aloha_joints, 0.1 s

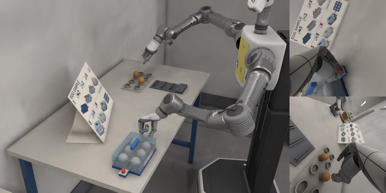R joints 67 80 -76 113 84 -29 -31, 678 -313 152, 43 -10 -90, 29 96 3, 30, tips 13 19 134, 16 83 135, 7 47 80, -11 43 71. L joints 34 72 -58 117 23 -59 44, 615 396 32, 12 37 -92, -95 32 0, 3, tips 16 -36 134, 18 -63 135, 7 -49 67, -11 -47 60. Torso joints 741. Base. Camera 507 1606 936, 8 -87 -48, -100 -10 1
[0.587, 1.262, -1.013, 2.044, 0.404, -1.025, 0.772, 0.03, 0.016, -0.036, 0.134, 0.018, -0.063, 0.135, 0.007, -0.049, 0.067, -0.011, -0.047, 0.060, 1.167, 1.395, -1.321, 1.965, 1.466, -0.512, -0.538, 0.29, 0.013, 0.019, 0.134, 0.016, 0.083, 0.135, 0.007, 0.047, 0.080, -0.011, 0.043, 0.071, 0.741, 0.000, 0.000, 0.000]

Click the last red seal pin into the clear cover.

[0.589, 1.266, -1.012, 2.047, 0.413, -1.028, 0.769, 0.00, 0.020, -0.071, 0.119, 0.023, -0.031, 0.119, 0.007, -0.049, 0.067, -0.011, -0.047, 0.060, 1.167, 1.398, -1.321, 1.969, 1.464, -0.512, -0.535, 0.29, 0.014, 0.019, 0.134, 0.016, 0.082, 0.135, 0.007, 0.047, 0.080, -0.011, 0.043, 0.071, 0.741, 0.000, 0.000, 0.000]
